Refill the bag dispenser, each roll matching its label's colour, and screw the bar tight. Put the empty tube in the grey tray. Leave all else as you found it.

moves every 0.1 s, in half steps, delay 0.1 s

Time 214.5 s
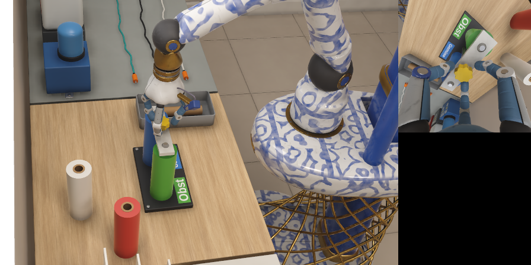C544 R503751516500600500409500459044t500470646i526515647m474515647e574653534

R501500502501390502500
R500498500500390500500
R500498500500390500500e497502506
R500500500500390500500
R500500500500390500500
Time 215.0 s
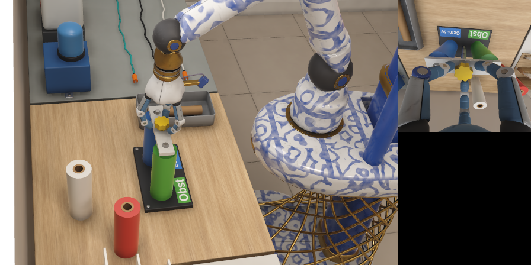C544 R503751516500600500495500400044t500470646i526515647m474515647e573653538

R498500501501392502500
R500500500501390502500
R502498499500390500500
R501498502500392500500
R498500501500390500500
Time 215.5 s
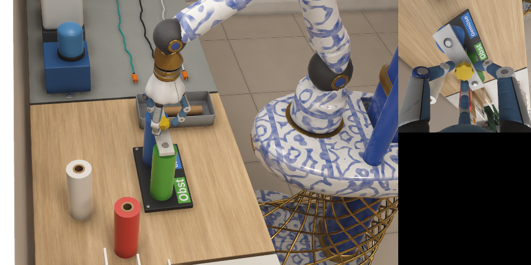C544 R503751516500600500575500434044t500470646i526515647m474515647e572653541

R500500500501388502500
R500500500501390502500
R501500502500410500500e491500521
R501502502500436500500e479506549
R501500502500452500500e468514576
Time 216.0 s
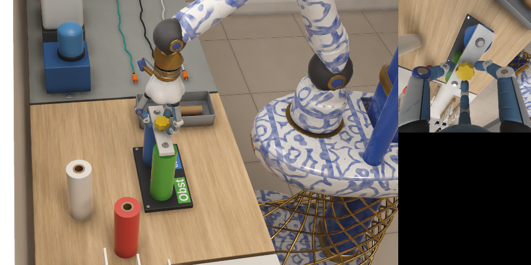C544 R503751516500600500597500524044t500470646i526515647m474515647e570653545

R499498503500456500500e459524590
R500496500498458501500e455534590
R499496498498472501500e470528564
R499496498498488501500
hold
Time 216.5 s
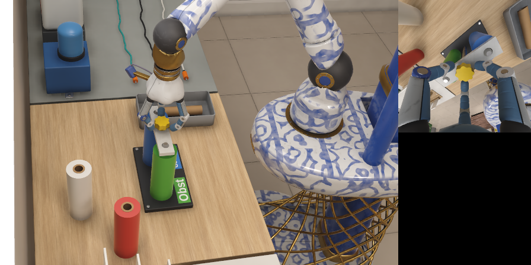C544 R503751516500600500580500559044t500470646i526515647m474515647e561659566

hold
Rt500501500i498499500m502499500
R502500499499504498500t500507500i494496500m506496500e493504508
R502500499499510498500t500512500i490494500m510494500e493506511
R500502500500520500500t500501500i498498499m502498499
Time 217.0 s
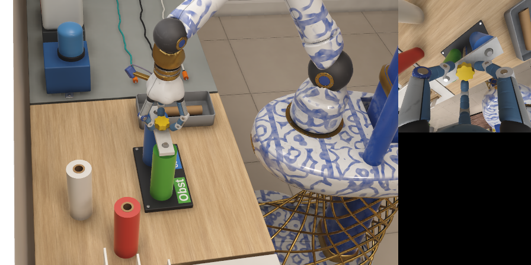C544 R503751516500600500581500559041t500472646i524514647m476514647e560660566

R502502499500554500500t500502498i494497497m505497497
R502502499500588500500t500504497i491495495m507496496
R499500498500606500500t500506497i491496496
R501498497499608498500t500506498i490496496m507495497
R501498497499608498500t500507498i489496496m507494497
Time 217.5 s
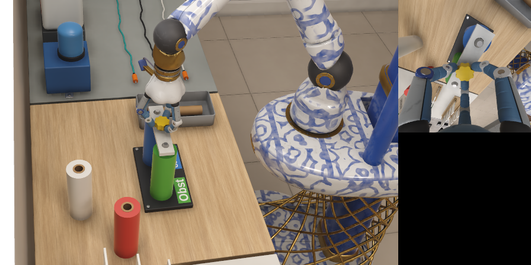C544 R503752516500600500600500496031t500476646i522511646m481512645e563657561

R502498499500610500500t500508497i488496495m507494496
R502498499500610500500
R502498499500610500500i489497496
R501498497499610498500
R501498497499610498500
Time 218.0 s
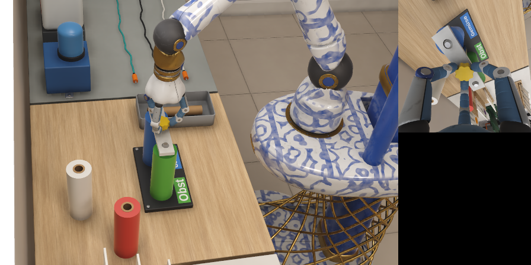C544 R503752516500600500550500414030t500476646i520510646m480511645e566655555

R501498497499610498500
R501498497500610500500
R502498499500610500500
R501498497499610498500
R501498497499610498500
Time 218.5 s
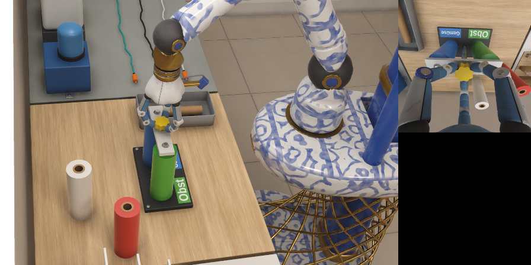C544 R503752516500600500454500411030t500476646i519511645m479511645e568654550

R501498497500610500500i492496497m510494496
R501498497500608500500
R502498496498610501500
R502498499498610501500
R502496499500610500500
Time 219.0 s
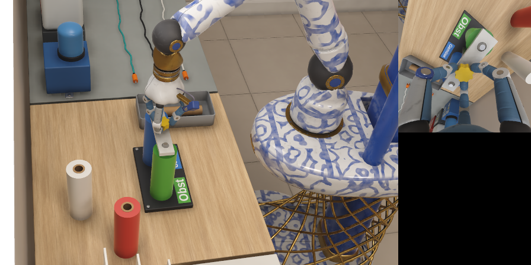C544 R503752516500600500400500491030t500477645i519511646m479511646e570653546

R501498497499610498500
R502498496499610498500
R502496496500608500500m511492495
R501498497500610500500
R501498497500610500500t500505498i492494496m510491495
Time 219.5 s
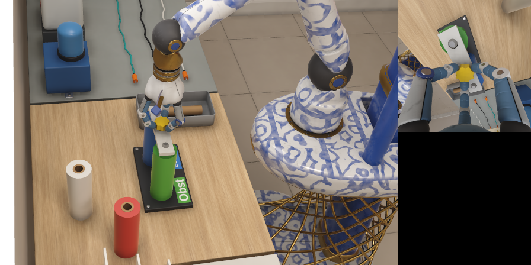C544 R503752516500600500439500579030t500478645i519512646m479512646e571653542

R502496496500610500500
R502496496500610500500
R502498496500610500500
R502498496500608500500i490494495
R502498496500608500500
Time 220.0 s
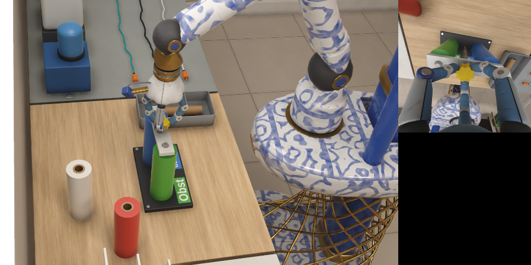C544 R503752516500600500534500594030t500478645i521511646m480512646e573653538

R501498497500610500500i489495495
R501498497499606498500i488496495
R502500496499582498500m508492496e510504469
R502500496500558500500e519510436
R502500496502548499500e525518410
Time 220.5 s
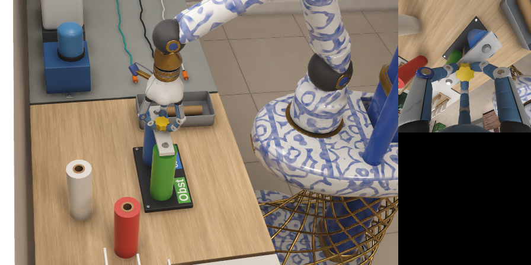C544 R503752516500600500592500539030t500477645i521511646m480511646e574653534

R502500496502546499500e524530397
R501500495500538500500e522536405
R501498495500522500500
hold
hold
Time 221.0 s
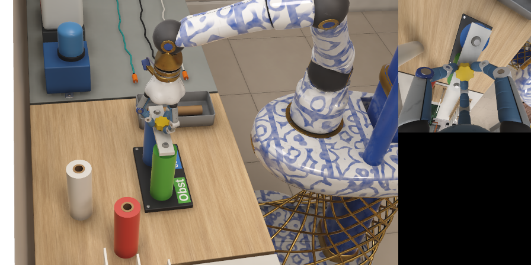C544 R503751516500600500600500502030t500476645i522510646m481510646e579660513

R502500496500496500500i489498496m506494496e503504489
Rt500503499i495499499m503497499e503506485
R502500496500490500500t500499500i501500500m500501500
R502500496500478500500m499501500e500504496
R501500497500444500500t500498500i501501500m498501500
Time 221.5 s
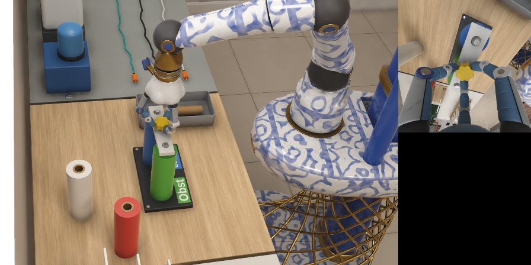C544 R503751516499600500600501505032t500475646i523510646m480510646e579660512

R501500497502410499500t500498500i501501500m497501500
R500500500500394500500t500497500i502501499m497502500
R500500500500390500500t500499500
R501500502500390500500i501499499
R498498501500390500500m499500500
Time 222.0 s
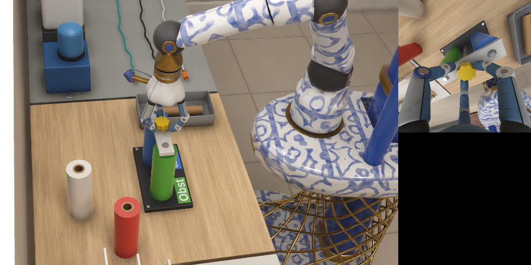C544 R503752516500600500561500579039t500472646i526513646m477513646e578657519

R498498501500390500500
R500500500500390500500t500498500i500501500m497502500
R501500502500390500500t500498501i500502501
R501498502498392501500t500498501m497502501
R500498500498392501500t500498501
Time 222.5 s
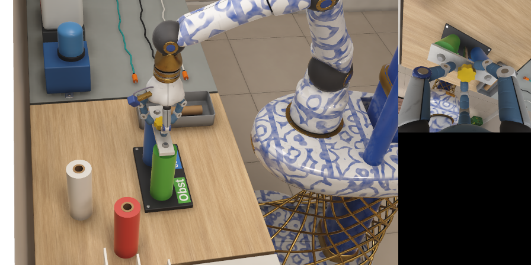C544 R503752516500600500466500594043t500471646i527514646m475514646e576655526

R500498500500390500500t500499500
R500500500501390502500
R500500500500390500500
R500500500500390500500
R500500500500390500500
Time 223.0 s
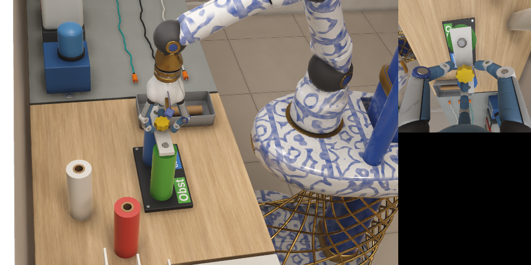C544 R503751516500600500402500521045t500470646i527515647m473515647e575654532

R501498502500390500500
R501498502500392500500
R498500501501392502500
R499500498501390502500
R500500500500390500500
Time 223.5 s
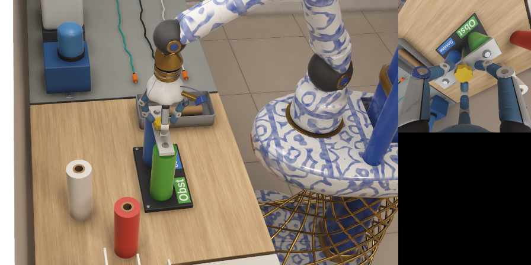C544 R503751516500600500423500437045t500470646i527515647m473515647e574653535

R501500502500390500500
R500500500500392500500
R500498500500390500500e497500506
R500498500501388502500
R500500500501390502500
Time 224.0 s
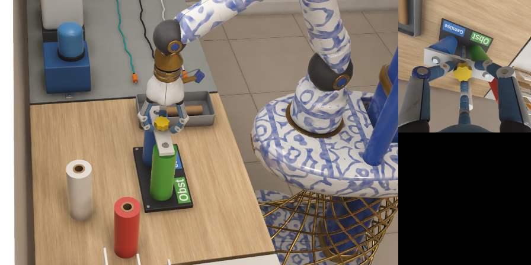C544 R503752516500600500512500401045t500470646i527515647m473515647e573653539

R501500502500392500500
R500500500500390500500
R500498500501390502500
R500498500501390502500
R500500500500392500500
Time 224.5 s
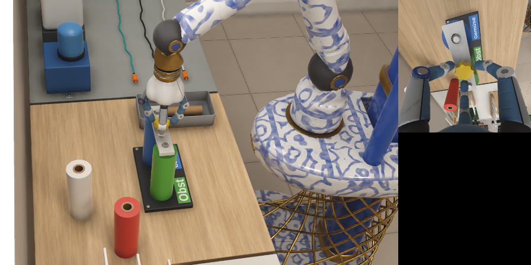C544 R503751516500600500594500466045t500470646i527515647m473515647e571653543

R499500503500396500500
R501500502500418500500e486504531
R501502502500440500500e473510562
R499500503500454500500e463518584
R498498501500456500500e458528591
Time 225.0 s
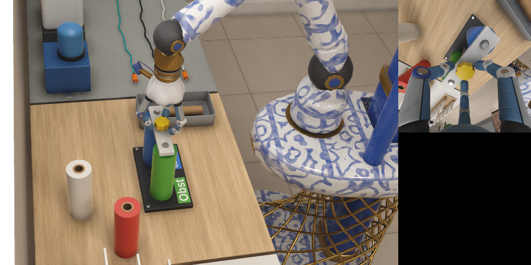C544 R503752516501600501591499541045t500470646i527515647m473515647e566655555

R499496498498460501500e458532584
R499496498498476501500e475522553
hold
hold
hold
